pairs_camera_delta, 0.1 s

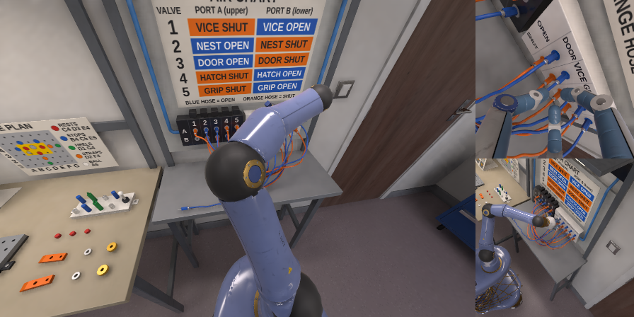R 166 -146 669, -18 5 98, 76 -63 17, 19, tips 0 -17 147, 15 9 146, -16 9 147. Base. Head -10 41. Camera 617, 0 -75 -66

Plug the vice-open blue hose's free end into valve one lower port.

position x=+2 y=+0 z=-7 rotation rx=-0.2 ry=+0.0 rz=+0.0 grip=+1 thumb thumb_x=+0 thumb_y=-1 thumb_z=+0 index index_x=+0 index_y=+0 index_z=+0 middle middle_x=+0 middle_y=+0 middle_z=+0 | base forward=+0 left=+0 turn_left=+0.0
